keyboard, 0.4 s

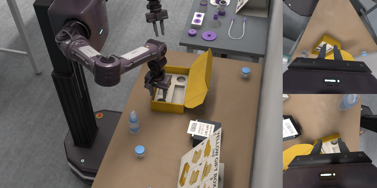R 6 1278 1136, 0 100 1, -91 0 42, 53. L 29 1260 1564, 14 87 -46, 94 2 33, 24. Base. Camera 1456, -4 74 67, 100 6 0

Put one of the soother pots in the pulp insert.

R> a38 f1 s84 e7 z7
